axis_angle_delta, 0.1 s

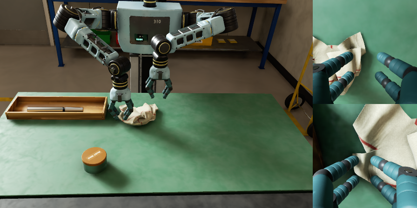R 505 -122 17, 7 0 -100, 1 100 0, 17, tips 19 -17 131, 19 17 131, -19 17 131, -19 -17 131. L 442 36 87, 0 0 -100, 1 100 0, 36, tips 18 26 131, 19 -26 131, -19 -26 131, -19 25 131. Base. Camera 1448 -41 706, -83 6 -56, 4 100 4

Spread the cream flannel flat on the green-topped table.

right position: 0.0 0.1 -0.2; rotation: 0.99 -0.10 0.10 1.9; gripper: 0.9; thumb: 0.0 0.6 0.0; index: 0.0 -0.4 0.0; middle: 0.0 -0.5 0.0; ring: 0.0 0.5 0.0
left position: 0.0 0.0 0.0; gripper: 3.6; thumb: 0.0 0.0 0.0; index: 0.0 0.0 0.0; middle: 0.0 -0.1 0.0; ring: 0.0 0.0 0.0
base: 0.0 0.0 0.0
